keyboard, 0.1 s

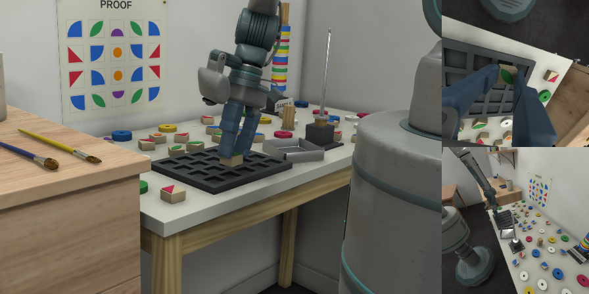R 23 281 946, -20 96 -21, -66 -29 -69, 31. Base. Camera 348, 1 28 96, 100 -4 0

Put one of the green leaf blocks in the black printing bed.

> f1 x31
